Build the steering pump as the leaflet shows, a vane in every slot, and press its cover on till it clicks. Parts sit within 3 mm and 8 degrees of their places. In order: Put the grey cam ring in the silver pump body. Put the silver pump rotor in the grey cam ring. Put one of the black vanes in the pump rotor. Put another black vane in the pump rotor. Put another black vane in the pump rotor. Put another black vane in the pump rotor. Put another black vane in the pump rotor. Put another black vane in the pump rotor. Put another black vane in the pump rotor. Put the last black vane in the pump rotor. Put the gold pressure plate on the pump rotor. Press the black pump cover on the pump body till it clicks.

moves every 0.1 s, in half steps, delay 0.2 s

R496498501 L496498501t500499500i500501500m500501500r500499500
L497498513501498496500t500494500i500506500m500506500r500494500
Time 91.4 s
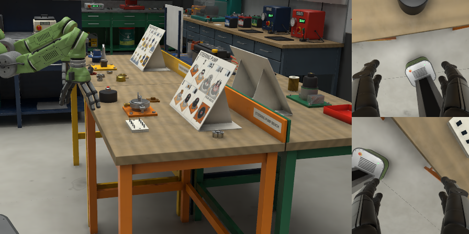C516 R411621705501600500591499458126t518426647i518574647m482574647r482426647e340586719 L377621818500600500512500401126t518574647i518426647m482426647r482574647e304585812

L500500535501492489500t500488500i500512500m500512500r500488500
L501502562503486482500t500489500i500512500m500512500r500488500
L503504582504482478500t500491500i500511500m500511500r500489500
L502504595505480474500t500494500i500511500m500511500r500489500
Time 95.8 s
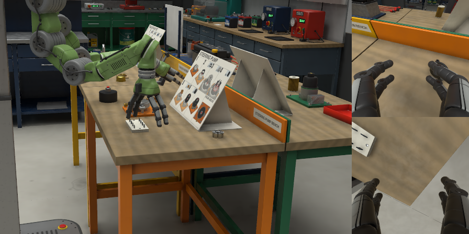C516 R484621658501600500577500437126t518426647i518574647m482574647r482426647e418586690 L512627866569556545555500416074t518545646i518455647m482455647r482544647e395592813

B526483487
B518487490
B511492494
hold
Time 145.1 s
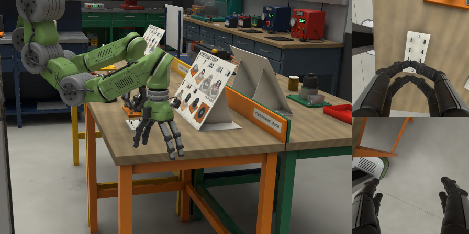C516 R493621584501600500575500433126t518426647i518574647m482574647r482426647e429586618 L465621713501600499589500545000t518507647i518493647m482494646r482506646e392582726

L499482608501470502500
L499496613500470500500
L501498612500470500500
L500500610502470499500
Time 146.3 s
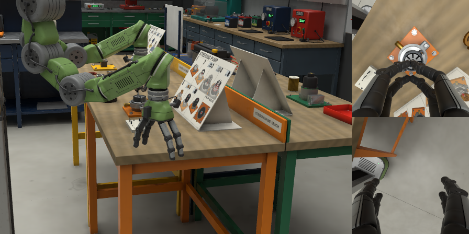C516 R493621584501600500575499433126t518426647i518574647m482574647r482426647e429586618 L466620773500600498549502587000t518507647i518493647m482494646r482506646e399580744

hold
hold
hold
hold
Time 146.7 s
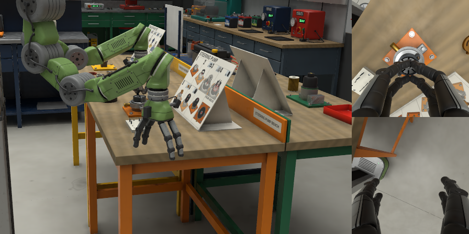C516 R493621584501600500575499433126t518426647i518574647m482574647r482426647e429586618 L466622774500600498548501588000t518507647i518493647m482494646r482506646e399582744

L493502498502500499500
L488502495
L488504495
L493508498
L496512501
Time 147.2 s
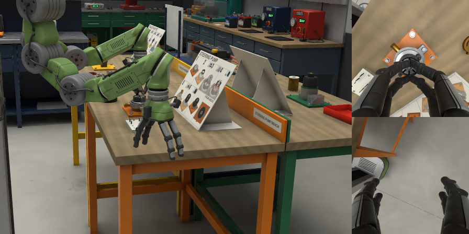C516 R493621584501600500575499433126t518426647i518574647m482574647r482426647e429586618 L465622773501600499548500588000t518507647i518493647m482494646r482506646e397582743

L499512502
L498506501500498500500
L498502501
L498500501500500500500
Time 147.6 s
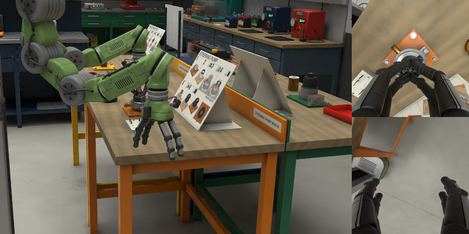C516 R493621584501600500575499433126t518426647i518574647m482574647r482426647e429586618 L465624773501600499548500588000t518507647i518493647m482494646r482506646e397584743

hold
Lt500495498i500508497m500506498r500494498
Lt500498499i500503499m500502499r500498499
Lt500501500i500499500m500499500r500501500
Lt500501500i500498500r500501500
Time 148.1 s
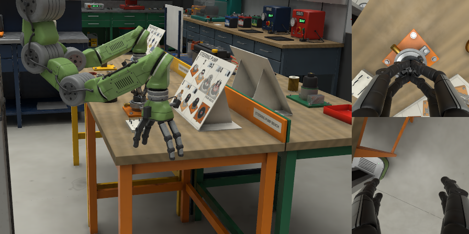C516 R493621584501600500575499433126t518426647i518574647m482574647r482426647e429586618 L465625773500600499547500588000t518507647i518493647m482494646r482506646e397584743

Lt500502500i500498500m500498500r500502500
Lt500502500i500497500m500497500r500502500
Lt500504500i500496500m500497500r500503500
Lt500504500i500495500
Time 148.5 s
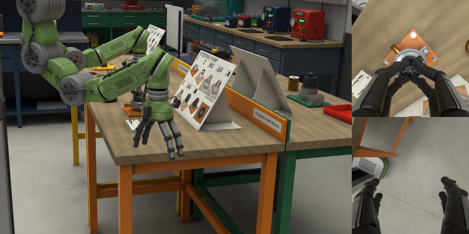C516 R493621584501600500575499433126t518426647i518574647m482574647r482426647e429586618 L465625773500600499547500588002t518509647i518491647m482492646r482508646e397584743

Li500497500
Lt500502500m500499500
L498496499
L499480490500504500500
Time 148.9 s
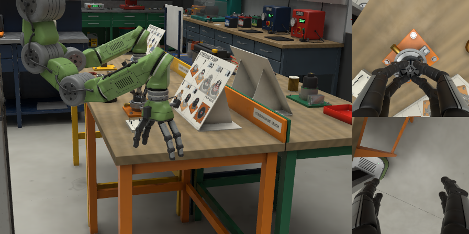C516 R493621584501600500575499433126t518426647i518574647m482574647r482426647e429586618 L465625773500600499547500588009t518513647i518488647m482490646r482510647e397584743

L501464473500510500500t500499500
Re502502499 L506466442500520500500m500499500r500501500e496470480
L512478409500528500500r500502500
L515490392500532500500
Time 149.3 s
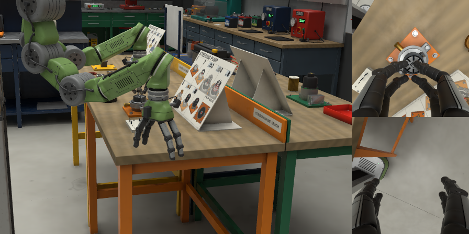C516 R493621584501600500575499433126t518426647i518574647m482574647r482426647e429586618 L466620769501600500551500586010t518513647i518487647m482489646r482510647e397582742

L515496385500534500500
L517496383500534500500m500499500
L515498385498534501500
L515500385498534501500
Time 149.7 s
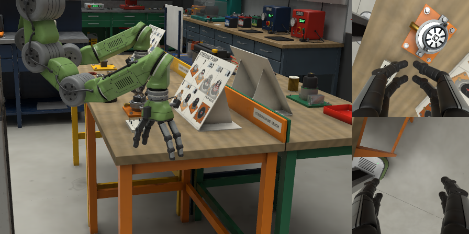C516 R493621584501600500575499433126t518426647i518574647m482574647r482426647e429586618 L470618744500600501572499570009t518512647i518487647m482488646r482512647e396579733

L515506385498536499500
Re502502499 L513526392498536499500e512504470
L511550406498534499500
L506572432498532499500
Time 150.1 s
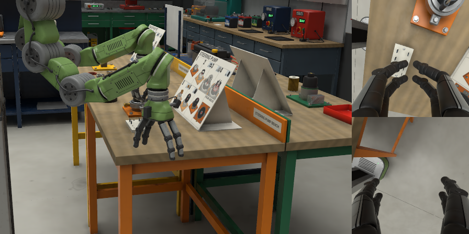C516 R493621584501600500575499433126t518426647i518574647m482574647r482426647e429586618 L473620720500600500587500549009t518512647i518487647m482487646r482512647e399579727

L501584460499530498500
L498578484499522498500
L497558497498510499500
L497532503498504499500
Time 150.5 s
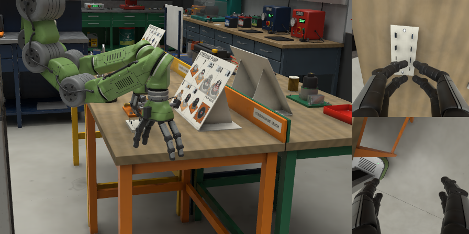C516 R493621584501600500575499433126t518426647i518574647m482574647r482426647e429586618 L474636710499600501595500531009t518512647i518487647m482487646r482512647e399585724

L499510502
hold
hold
Lt500495500i500505500m500504500r500495500
hold
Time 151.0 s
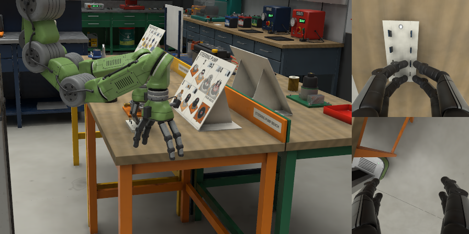C516 R493621584501600500575499433126t518426647i518574647m482574647r482426647e429586618 L474640710500600500596500529009t518512647i518487647m482487646r482512647e398587724

Lt500495500i500505500m500504500r500495500
Lt500495500i500506500m500505500r500495500
L497486503500498500500t500499500i500501500
L499464502500494500500t500499500i500503499m500501500r500499500
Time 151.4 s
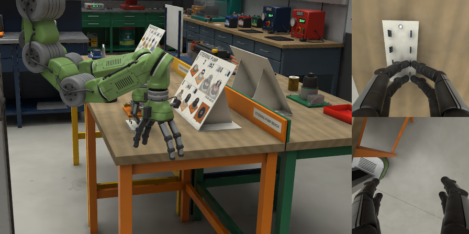C516 R493621584501600500575499433126t518426647i518574647m482574647r482426647e429586618 L474640710500600500596500529000t518507647i518491647m482492646r482507647e398587724

L500440508500488500500t500495497i500508496m500505497r500494497
L499418519500478500500t500493496i500511495m500508496r500491495
L499414542500470500500i500510496r500492496
L498422567498466501500t500493497i500510496r500492496
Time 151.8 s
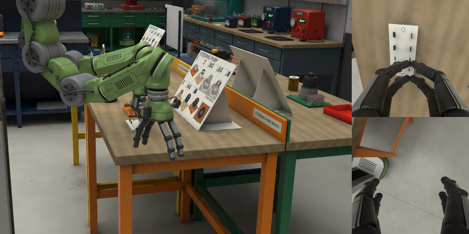C516 R493621584501600500575500433126t518426647i518574647m482574647r482426647e429586618 L474629711500600500593500537000t518507647i518492647m482493646r482505646e399583724

L497446590499466502500
L496470605501466502500
L496490611501466502500
L497498615500466500500
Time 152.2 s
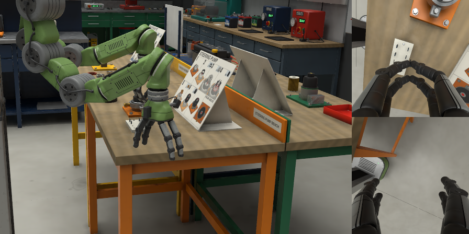C516 R493621584501600500575500433126t518426647i518574647m482574647r482426647e429586618 L474618725500600499583500556000t518507646i518493647m482493646r482505646e400578728

L497500613500466500500
L494500612500466500500
L495502607502468499500
L495506601502470499500
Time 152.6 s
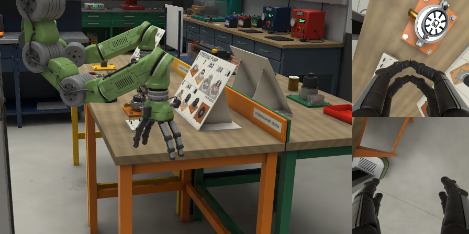C516 R493621584501600500575500433126t518426647i518574647m482574647r482426647e429586618 L474617751500600498565501576000t518506646i518493647m482493646r482505646e402577737

L495514585502474499500
L496520559500482500500
L497520532500488500500
hold
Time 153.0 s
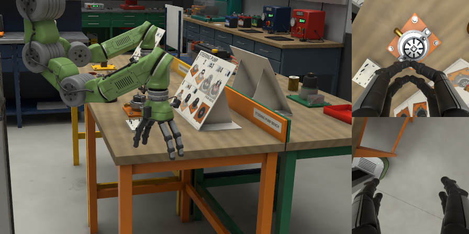C516 R493621584501600500575499433126t518426647i518574647m482574647r482426647e429586618 L474620767500600498551501586000t518506646i518493647m482493646r482505646e403578742

hold
L498498499
L498500501502500499500
hold
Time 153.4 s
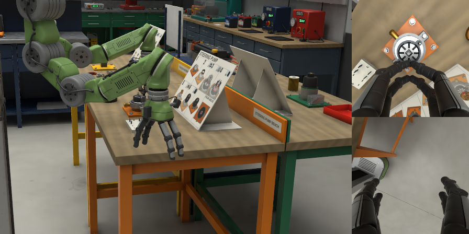C516 R493621584501600500575499433126t518426647i518574647m482574647r482426647e429586618 L474622770500600498548501588000t518506646i518493647m482493646r482505646e404579744

hold
L493500498
L491504496502500501500
L493506496
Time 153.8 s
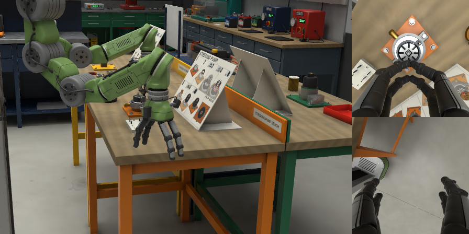C516 R493621584501600500575499433126t518426647i518574647m482574647r482426647e429586618 L474622770501600499548501588000t518506646i518493647m482493646r482505646e404579743

L496508499
L498510501
L498510501
L498506501
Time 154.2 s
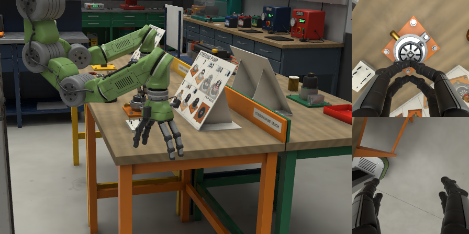C516 R493621584501600500575499433126t518426647i518574647m482574647r482426647e429586618 L473624769500600500548500588000t518506646i518493647m482493646r482505646e403580743

hold
hold
hold
Lt500497499i500505498m500504499r500496499
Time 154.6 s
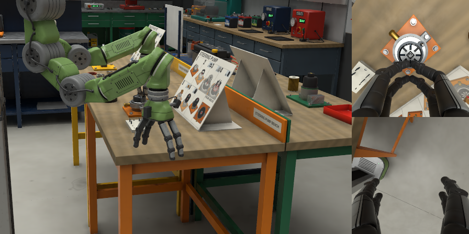C516 R493621584501600500575499433126t518426647i518574647m482574647r482426647e429586618 L473625769500600500548500588000t518506646i518493647m482493646r482505646e403581743

Lt500499500i500501500m500501500r500499500
Lt500501500i500499500m500499500r500501500
Lt500502500i500498500m500498500r500501500
Lt500502499i500498499m500498499r500502499
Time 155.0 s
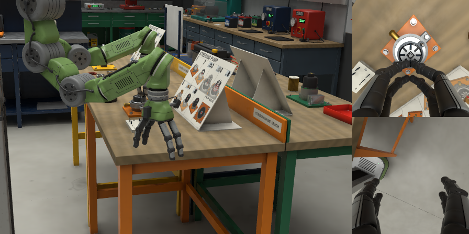C516 R493621584501600500575499433126t518426647i518574647m482574647r482426647e429586618 L473625769500600500548500588000t518507647i518492647m482492647r482506647e403581743

Lt500503500i500497500m500497500r500503500
Lt500503500i500496500r500505500
Li500497500m500498500
Lm500498500r500503500
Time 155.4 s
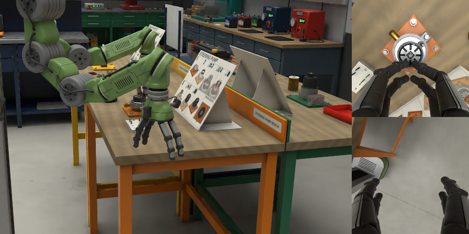C516 R493621584501600500575499433126t518426647i518574647m482574647r482426647e429586618 L473625769500600500548500588005t518510647i518489647m482490646r482508646e403581743

Lt500501500
L497490497r500501500
L495472489500506500500
L490464465500514500500
L486472435500522500500
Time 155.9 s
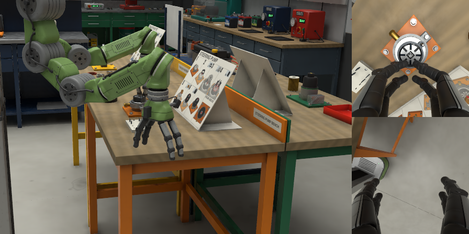C516 R493621584501600500575499433126t518426647i518574647m482574647r482426647e429586618 L473624769500600500548500588009t518512647i518487647m482488646r482512646e403581743

L483484409500530500500
L479492398500534500500
L478496394498534501500
L478498394498534501500
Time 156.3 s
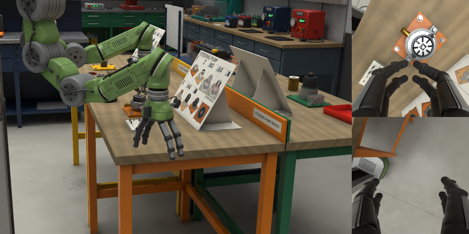C516 R493621584501600500575499433126t518426647i518574647m482574647r482426647e429586618 L471619757500600501560499580010t518513647i518487647m482488646r482512646e399579738

L479502396498536501500
L479508396498536501500
L479524402498536501500
L479546412498536501500e480522481
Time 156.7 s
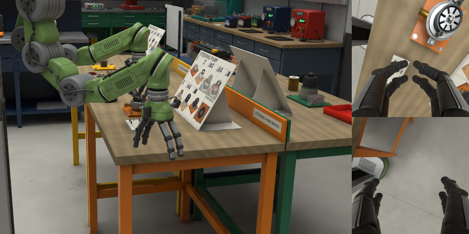C516 R493621584501600500575500433126t518426647i518574647m482574647r482426647e429586618 L466618732500600501580499560010t518513647i518487647m482488646r482512646e392580729

L483566434498534501500e482528486
L489580460498532501500
L493576481498524499500
L496562495498514499500
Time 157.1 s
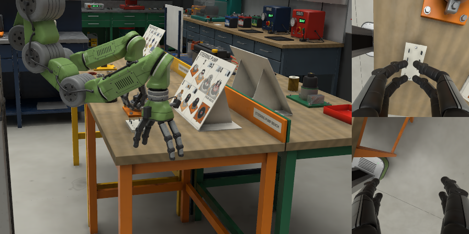C516 R493621584501600500575499433126t518426647i518574647m482574647r482426647e429586618 L463629716500600501592500538010t518513647i518487647m482488646r482512646e388585726

L496540499
hold
L498502501499500498500
L499498502
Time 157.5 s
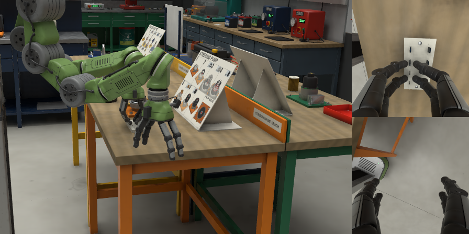C516 R493621584501600500575499433126t518426647i518574647m482574647r482426647e429586618 L462640714500600500596500530010t518513647i518487647m482488646r482512646e387589726

hold
Lt500495500i500505500m500504500r500495500
hold
Lt500494500i500505500m500504500r500495500
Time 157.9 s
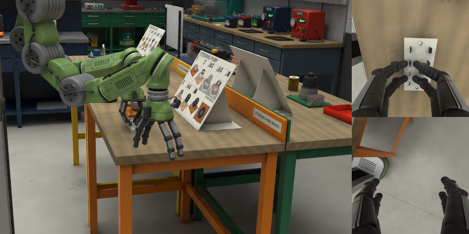C516 R493621584501600500575499433126t518426647i518574647m482574647r482426647e429586618 L462640714500600500596500529008t518512647i518488647m482488646r482512647e387589726

Lt500495500i500506500m500504500r500495500
L498488501500498500500t500499500i500501500m500504500
L499468502500492500500t500498499i500503499m500501500r500499500
L500450506500482500500t500494497i500508496m500506497r500494497
